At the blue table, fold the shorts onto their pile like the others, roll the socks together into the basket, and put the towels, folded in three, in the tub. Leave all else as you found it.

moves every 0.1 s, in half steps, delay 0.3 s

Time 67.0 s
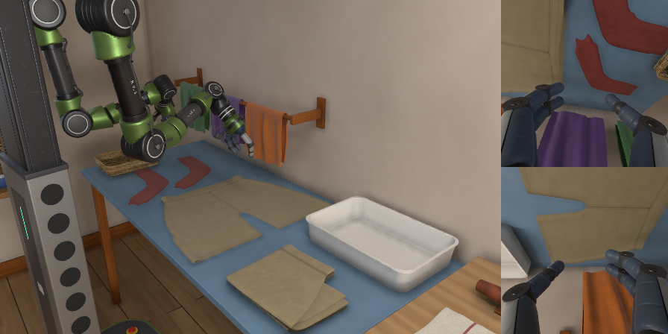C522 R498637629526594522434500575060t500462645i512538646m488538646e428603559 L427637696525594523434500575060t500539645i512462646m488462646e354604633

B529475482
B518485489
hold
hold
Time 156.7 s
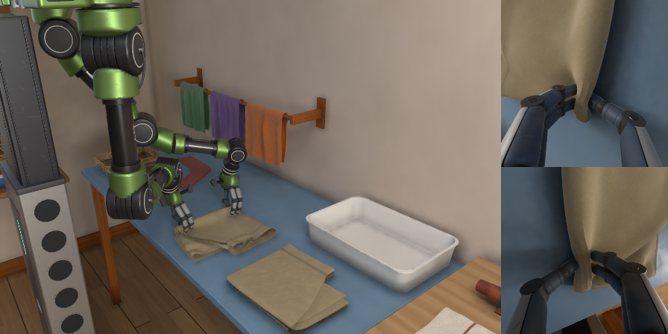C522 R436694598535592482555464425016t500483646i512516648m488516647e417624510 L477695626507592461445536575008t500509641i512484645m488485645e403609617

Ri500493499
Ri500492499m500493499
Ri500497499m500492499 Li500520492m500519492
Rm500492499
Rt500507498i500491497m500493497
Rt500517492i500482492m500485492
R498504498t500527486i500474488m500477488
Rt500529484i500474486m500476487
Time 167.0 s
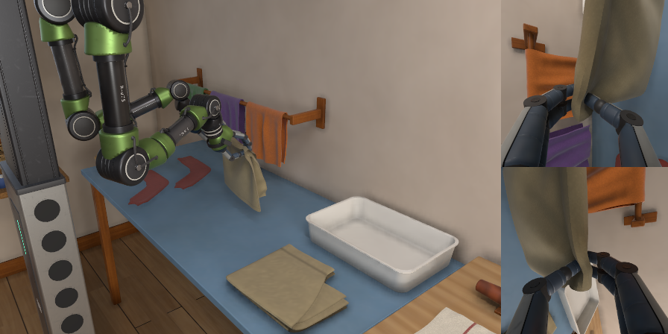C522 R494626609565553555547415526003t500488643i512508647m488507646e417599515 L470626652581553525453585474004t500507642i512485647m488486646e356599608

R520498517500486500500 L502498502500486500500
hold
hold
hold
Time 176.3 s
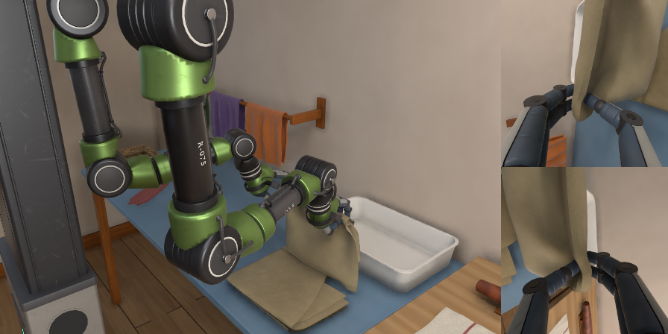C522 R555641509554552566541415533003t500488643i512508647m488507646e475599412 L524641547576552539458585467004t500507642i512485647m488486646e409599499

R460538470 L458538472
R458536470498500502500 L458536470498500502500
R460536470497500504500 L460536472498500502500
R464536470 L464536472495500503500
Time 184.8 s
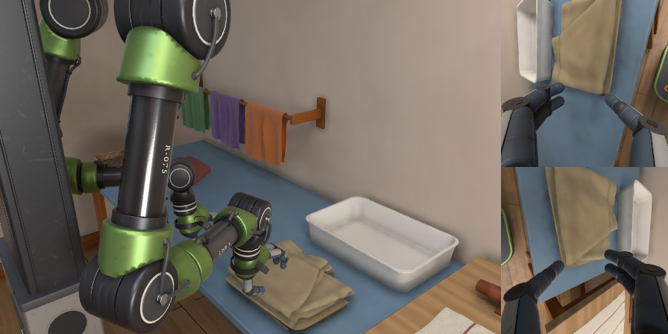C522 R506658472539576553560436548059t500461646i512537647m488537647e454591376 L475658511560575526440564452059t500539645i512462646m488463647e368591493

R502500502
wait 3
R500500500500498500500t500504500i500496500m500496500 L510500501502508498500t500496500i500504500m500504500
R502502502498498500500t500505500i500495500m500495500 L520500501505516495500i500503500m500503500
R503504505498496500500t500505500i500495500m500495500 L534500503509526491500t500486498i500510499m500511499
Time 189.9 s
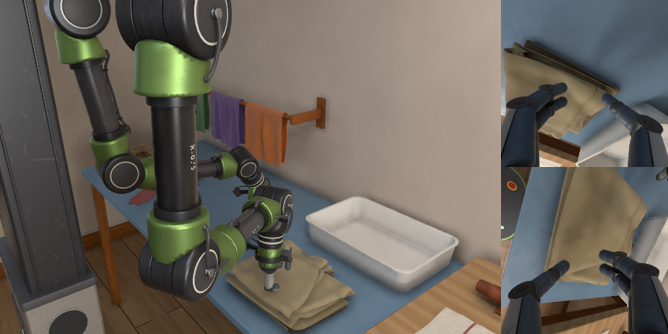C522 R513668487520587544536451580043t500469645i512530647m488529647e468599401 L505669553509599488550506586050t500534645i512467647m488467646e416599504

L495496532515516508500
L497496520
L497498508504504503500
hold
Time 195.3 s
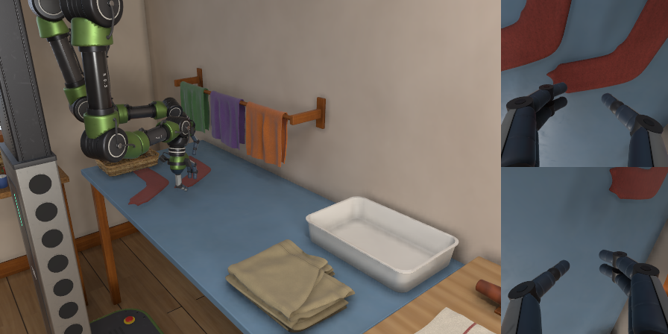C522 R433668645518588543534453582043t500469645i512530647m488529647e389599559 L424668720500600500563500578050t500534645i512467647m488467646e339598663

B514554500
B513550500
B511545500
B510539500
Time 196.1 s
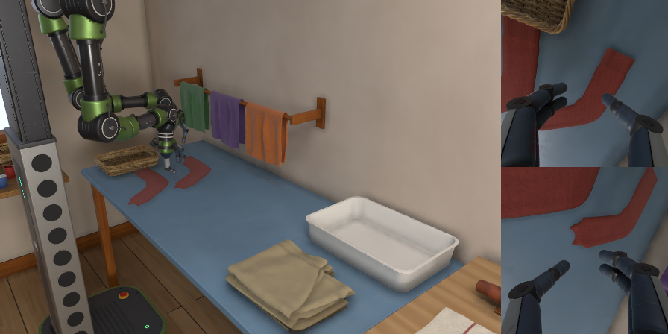C522 R417668685519588543534453582043t500469645i512530647m488529647e373599599 L407669760500600500563500578050t500534645i512467647m488467646e323598702

B502508500
hold
hold
hold
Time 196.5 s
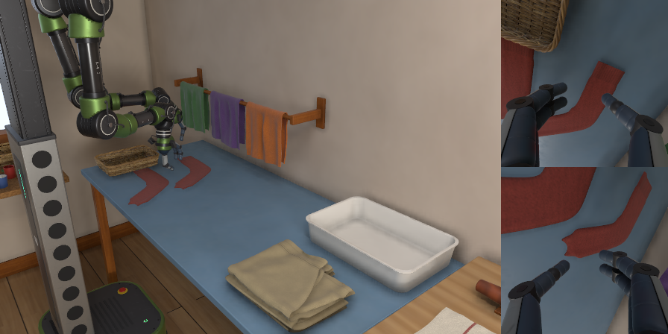C522 R415668691519588543534453582043t500469645i512530647m488529647e370599605 L405668766500600500563500578050t500534645i512467647m488467646e321598708

hold
hold
hold
R501510504496500501500 L507508507
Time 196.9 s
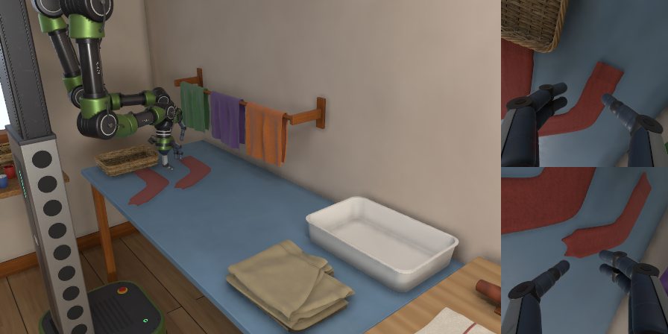C522 R415668690518588543534453581043t500469645i512530647m488529647e370599605 L405668765500600500563500578050t500534645i512467647m488467646e321598708

R507520509491500505500 L518516515
R512534516485500508500 L531528523
R517544521478500509500 L538540528
R517550521477500509500 L540546528498500500500
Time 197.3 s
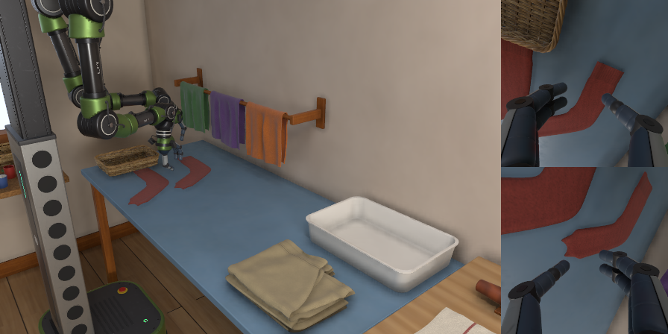C522 R415670691518589541534455582043t500469645i512530647m488529647e371599607 L406670767500600500563500578050t500534645i512467647m488467646e322598710

R516552518474500510500 L536550528
R510552514476500511500 L529550522
R506552511476500511500 L520552517500500500500
R503554507477500509500 L513554510
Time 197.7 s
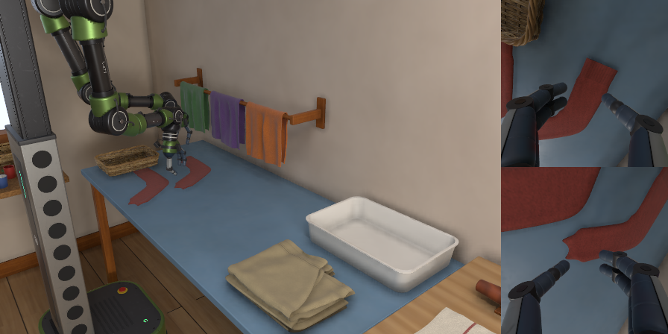C522 R418678694512595529537468587043t500469645i512530647m488529647e378599619 L413677772499600499563501578050t500534645i512467647m488467646e332595716

R503554505478500509500 L508556503
R502552502481500507500 L502554500
R502546500485500508500 L500550500
R500538500487500504500 L498542500
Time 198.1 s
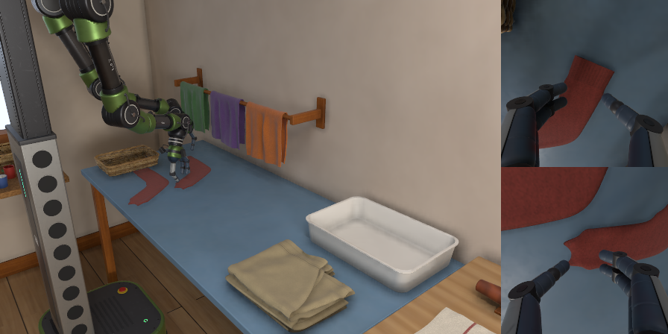C522 R419688696507599515538483591043t500469645i512530647m488529647e385596633 L416687774499600499563502578050t500534645i512467647m488467646e340592721

R498528498491500505500 L498532498
hold
Rt500500501 L499506496
R498506498500500500500 Li500501500
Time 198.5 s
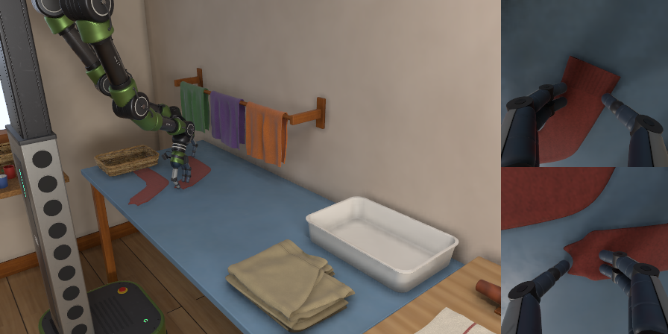C522 R419695696503600507539492592043t500469645i512530647m488529647e390592643 L417695775499600499563501578050t500534645i512467647m488467646e346588725

hold
Rt500498501 Lm500500501
Rt500498501
L496504497
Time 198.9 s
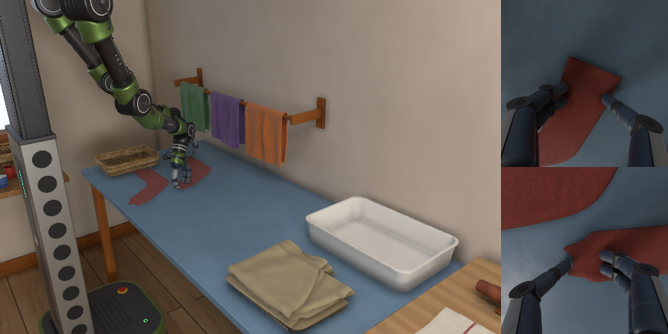C522 R419696696502600505538494592042t500471645i512530647m488529647e391591645 L417696774500600499563501578050t500534645i512467647m488467646e347587725

R498506500504502499500t500503500i500496499m500496499 Lt500494499i500505499m500505499
R500506502t500509498i500492498m500492498 Lt500486497i500511498m500511498
R499506504507500497500t500518494i500485496m500485496 Lt500476493i500519496m500518496
R501506506t500521493i500485496m500485496 L496504497t500473490i500523494m500522494
R501502506t500522492i500483495m500483495 Lt500481493
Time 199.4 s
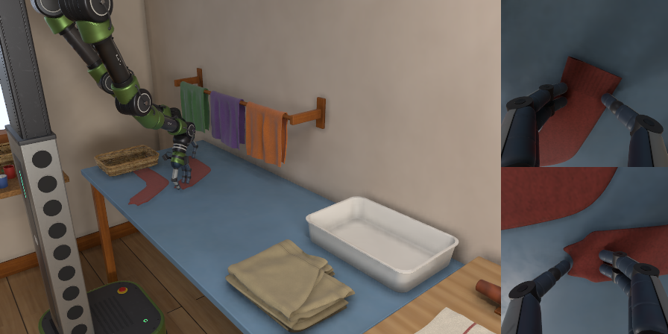C522 R419696696502600505539494592040t500471645i512528646m488528646e391591645 L417696774500600499563501578046t500532645i512469646m488469646e348587725

R501498504504500499500t500513496i500488497m500488497 L498498500500500500500t500491498i500510498m500510498
R501498504504500499500t500507500i500492499m500492499 Lt500502503i500500501m500501501
R502498502504500499500t500500503i500497501m500496501 L496496497t500511507i500493504m500494504
R502498502504500499500t500499503i500499501m500498501 Lt500517507i500489504m500489504
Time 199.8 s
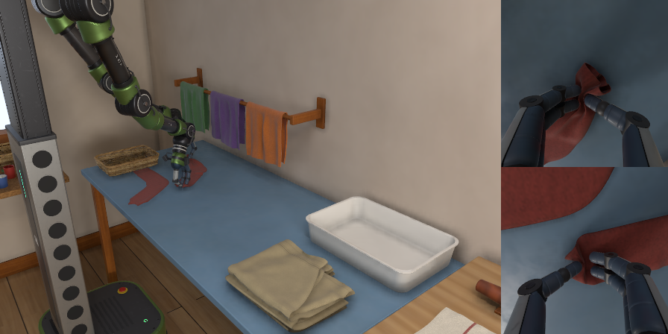C522 R420697697503600507538492592000t500494637i512511642m488511642e391592645 L417697774499600499563502578000t500506637i512490641m488489641e348587725

R501498504504500499500t500498502i500499501m500499501 L498498498500500502500t500514506i500491504m500491504
R501500504505500497500t500497502i500501501m500500501 Lt500511504i500493503m500492503
R501500504505500497500t500500501i500499501m500499500 L496502497498500502500t500504503i500498502m500499502
Rt500509496i500492497m500492497 Lt500496499i500503499m500503499
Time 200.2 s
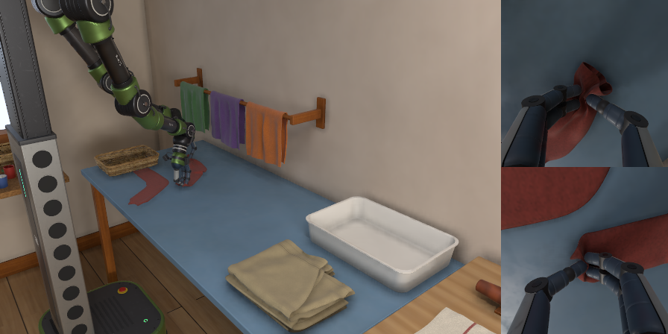C522 R420696698504599510538489592000t500494640i512508643m488508643e391592644 L417696775499600499563501578015t500516643i512484645m488483645e348587725

R500498502t500518490i500485493m500485493 Lt500487496i500511497m500510497
Rt500518490i500485493m500485493 Lt500478490i500518493m500518493
Rm500485493 Lt500480491i500517494m500517494
Lt500488495m500511497
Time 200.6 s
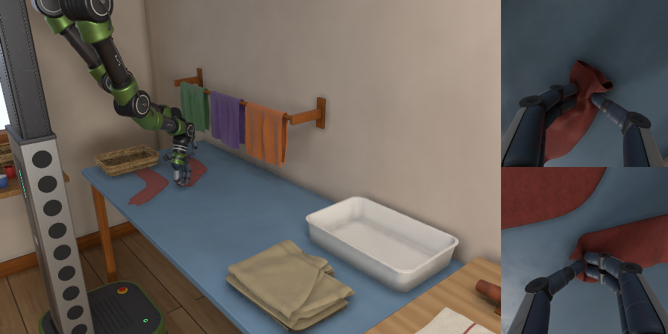C522 R420696699506599512538487591000t500494641i512507643m488507643e390592643 L417696775499600498563502578019t500518644i512482646m488482646e348587726

Ri500485493 Lt500495499i500506499m500505499
Lt500488495i500512496m500511496
Lt500484491i500515494m500514494
Lt500483490i500516492m500515493
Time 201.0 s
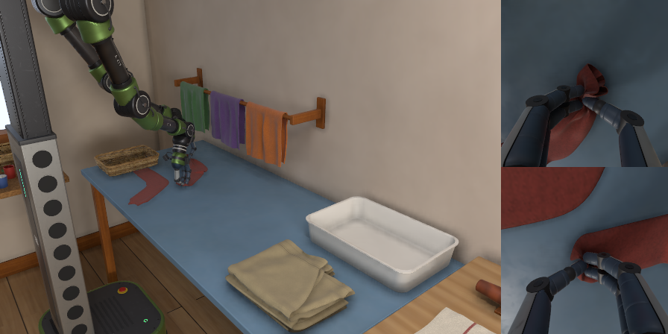C522 R421696699506599512538487591000t500495641i512507643m488506643e390592643 L417696774499600498563503578000t500506641i512491643m488491643e348587726

R500498498m500485493 Lt500483490m500516493
hold
L498498498i500516493
Rt500518490
Lt500482490
hold
hold
Ri500484493
Li500516492
hold
Rm500484492
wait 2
R498484498506500499500 L496484497
R497468495510500497500 L496466497
R494450489517502494500 L493446493502500498500
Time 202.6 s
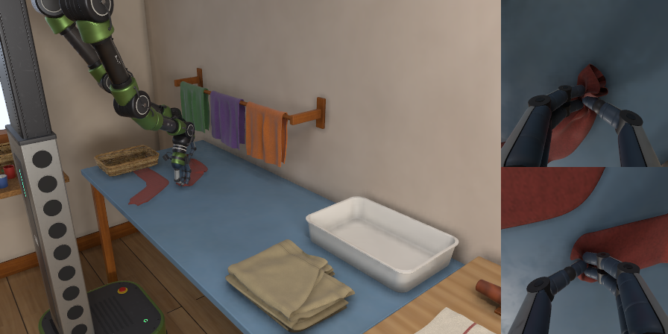C522 R421696699506599512538487591000t500495641i512506644m488506644e390592643 L417696774498600498563503578000t500506641i512493644m488492644e348587726

R490438482522502491500 L490434488
R485438478524500489500 L482434483504500499500
R481442475523498491500 L480440483
R477450474519496493500 L477448480502498498500
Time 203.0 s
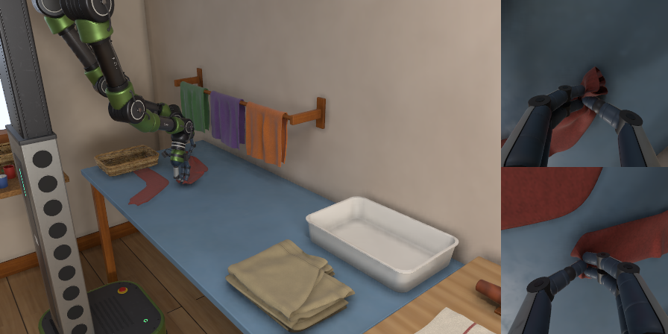C522 R420689698508598520538478590000t500495641i512506644m488506644e384596632 L416689774499600498563502578000t500505641i512493644m488492644e340592721

R474454472515496494500 L473454478
R468458467513496496500 L464458470500496500500
R461460460513496496500 L457460465
R454464453513496496500 L449464458
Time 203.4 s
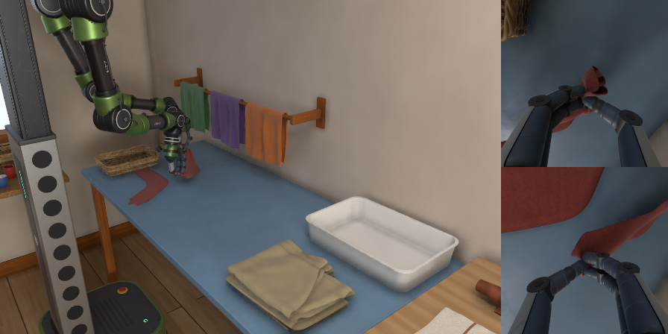C522 R417680694513594532535466587000t500495641i512506644m488506644e377599618 L412679771500600500562500578000t500505641i512493644m488492644e331595715

R447470450511494496500 L446468454500498500500
R445476450511494496500 L444476453
R448482452511496496500 L446482456500498500500
R457488459508496497500 L455488463
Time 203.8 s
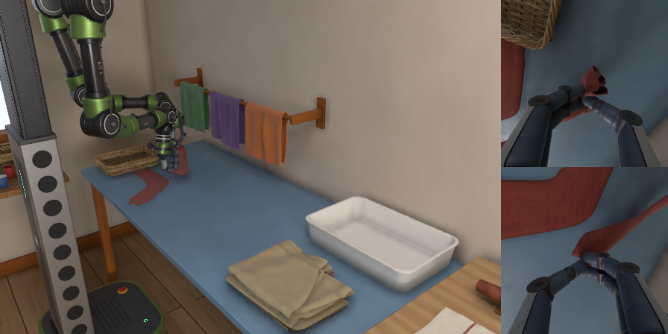C522 R409673687514591539532459585000t500495641i512506644m488506644e370599604 L404673764500600500561500579000t500505641i512493644m488492644e320598708

R466494469507498497500 L464492470500498502500
R479496481 L478496483
hold
hold
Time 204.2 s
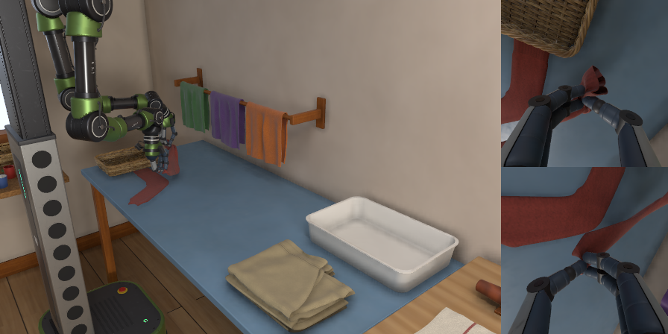C522 R402671680515589544529454584000t500495641i512506644m488506644e365597592 L396670757500600500560500580000t500505641i512493644m488492644e311599703

hold
hold
L498498498
L498498498
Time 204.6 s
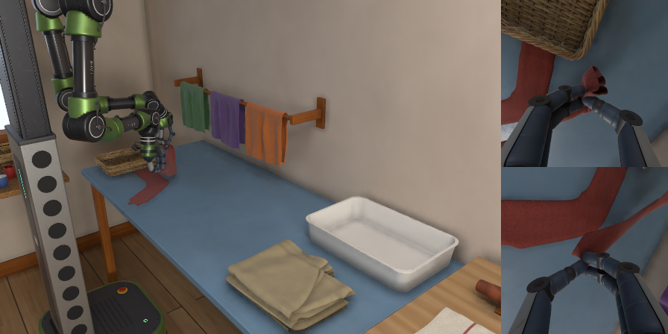C522 R400671679515588544529453583000t500495641i512506644m488506644e365596590 L395670757499600500560500580000t500505641i512493644m488492644e310599702

hold
R499506496 L499506494
R497516492498498502500 L498514488500500498500
R494526485496498501500 L495524479
R489532478493498503500 L490530472
R484532473492500503500 L482532469
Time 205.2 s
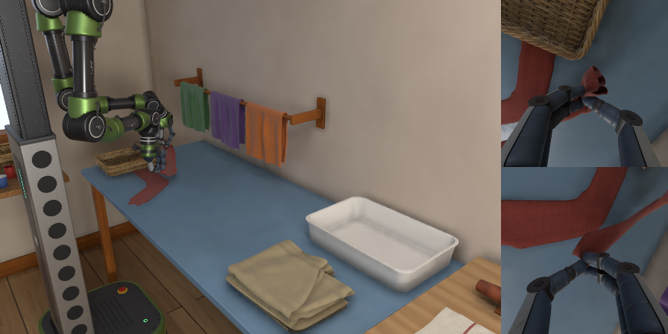C522 R400671678515588544529453583000t500495641i512506644m488506644e365596590 L395671756499600500560500580000t500505641i512493644m488492644e310599702

R476530468 L474532468
R470526467494500501500 L468528467
R467524465494500501500 L465526465
R463524464494500501500 L461524464
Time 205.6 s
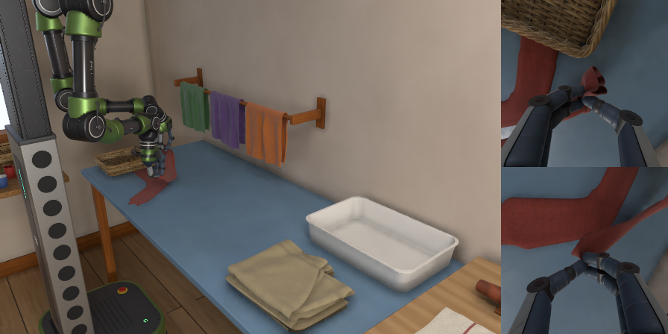C522 R399677675513590541529457585000t500495641i512506644m488506644e365596590 L393676752500600500560500580000t500505641i512493644m488492644e307599700

R461524464493500503500 L461522464
R460524466493500503500 L459524466
R462524468493500503500 L460526468498500500500
R464526470492500503500 L460528472
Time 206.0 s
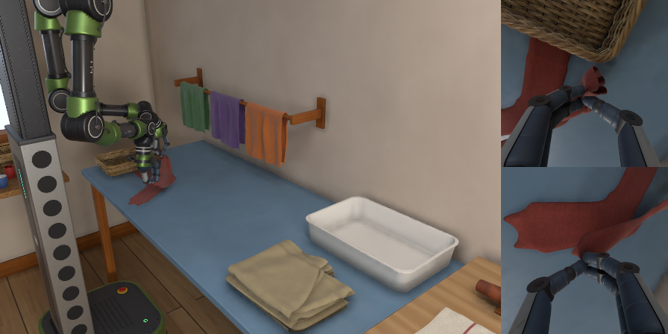C522 R393681669513592538529460587000t500495641i512506644m488506644e365595585 L387681746500600500560500580000t500505641i512493644m488492644e301599698

R464526472491500505500 L457530474
R463528474489500504500 L459530474
R464530472489500504500 L459530476
R467530477489498504500 L464530481
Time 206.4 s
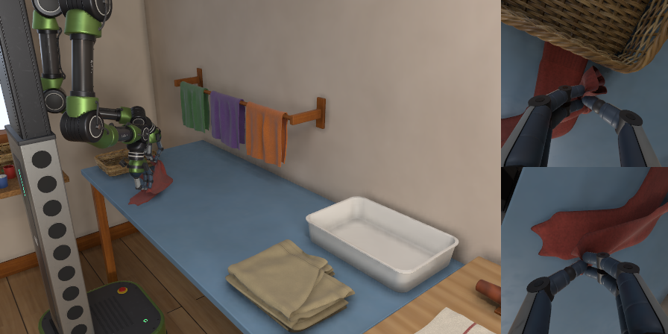C522 R387686663511594534530465589000t500495641i512506644m488506644e367594583 L380685741500600499560500580000t500505641i512493644m488492644e295598696

R471528480489498504500 L466530485
R476524486491500505500 L473526490
R481520491492500503500 L476520497
R489514494 L486512500
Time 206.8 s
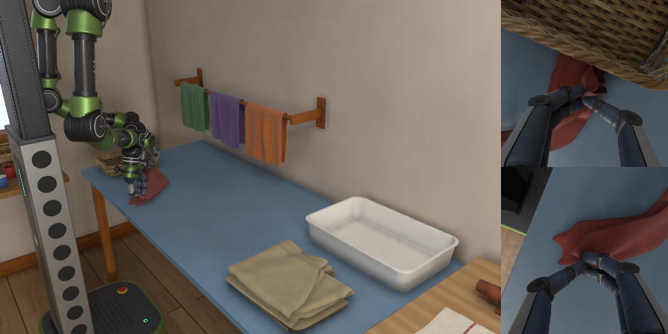C522 R381691659509596528531471591000t500495641i512506644m488506644e369595583 L374691737500600499560501580000t500505641i512493644m488492644e291597694

L492506501
hold
hold
hold
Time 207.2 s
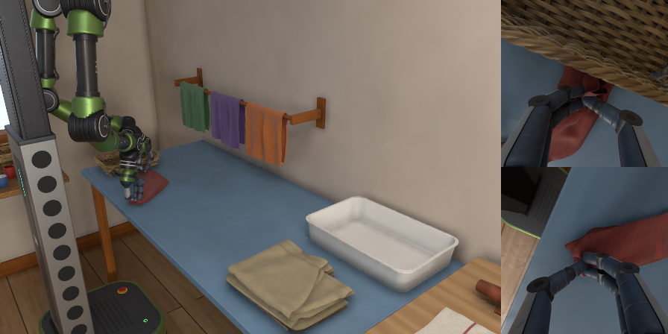C522 R378694657507597523531476592000t500495641i512506644m488506644e371595585 L370694736500600499560500580000t500505641i512493644m488492644e290597693

R499500496490500503500 L498504500500500502500
R497502492479500507500t500514492i500488494m500488494 L498506500497500504500t500486492i500513494m500512494
R496502489472502510500t500502499i500499499m500499499 Lt500500499i500501499m500501499
R494502487470502510500t500491503i500508502m500508502 L498502502t500510504i500493502m500493502
R496502489479500507500t500483505i500514503m500514503 Lt500519505i500484503m500484503
